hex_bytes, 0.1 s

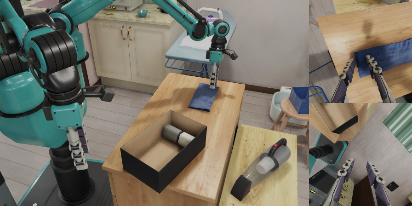R -185 458 459, 0 100 1, 13 1 -99, 40. L 253 687 1133, -6 99 -15, -37 -16 -92, 36. Camera 715, -2 57 82, 100 4 0

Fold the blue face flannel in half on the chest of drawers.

800800800800800800A7C7FF7FD805800800800B16
